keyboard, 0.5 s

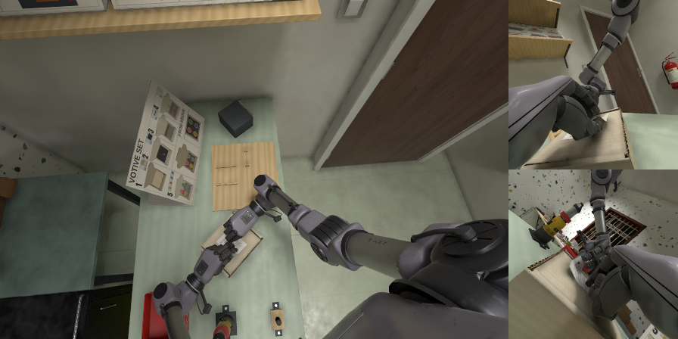R -86 916 89, -59 74 -34, -44 -64 -63, 0, tips 21 44 81, 21 52 126, 5 43 74, -11 40 67, -27 38 60. L -75 899 38, 63 63 45, -25 71 -65, 13, tips 15 -32 124, 22 -60 125, 5 -60 125, -11 -41 60, -27 -38 54. Base. Camera 990, 0 93 36, 100 0 0

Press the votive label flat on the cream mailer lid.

R> index 0 -4 -2 L> s5 z4 middle 0 -1 0 ring 0 0 3 little -1 0 2
